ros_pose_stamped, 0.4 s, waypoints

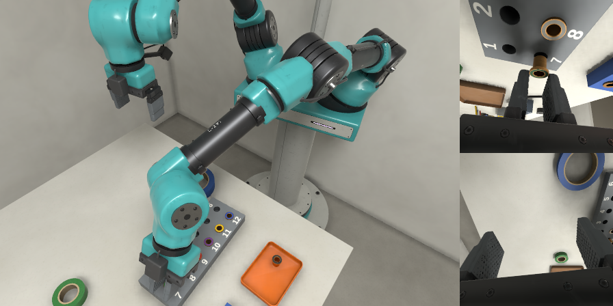R 637 -234 244, 0 0 -100, 0 100 0, 94. L 893 1 68, 42 -2 -91, 3 100 -1, 21. Camera 1031 216 632, -64 -34 -69, -47 88 0
right_pose: {position: {x: 0.6366, y: -0.2341, z: 0.2444}, orientation: {x: 0.000, y: -1.000, z: 0.000, w: 0.000}}
right_gripper: {position: 0.0940}
left_pose: {position: {x: 0.8929, y: 0.0009, z: 0.0677}, orientation: {x: 0.015, y: 0.977, z: -0.008, w: 0.213}}
left_gripper: {position: 0.0209}

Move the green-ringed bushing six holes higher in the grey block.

right_pose: {position: {x: 0.6367, y: -0.2340, z: 0.2444}, orientation: {x: 0.000, y: -1.000, z: 0.000, w: 0.000}}
left_pose: {position: {x: 0.8934, y: 0.0012, z: 0.0605}, orientation: {x: 0.015, y: 0.977, z: -0.008, w: 0.214}}
left_gripper: {position: 0.0000}
